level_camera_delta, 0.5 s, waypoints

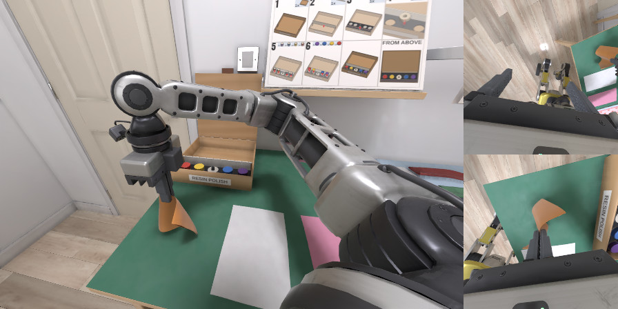R -141 245 248, 0 100 0, 15 0 99, 2. L -367 -5 -32, 0 100 0, 74 0 67, 110. Base. Head -42 30. Camera 373, 0 50 87, 100 0 0

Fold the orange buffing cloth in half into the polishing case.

R512464537500500500498 B499500500 E502499
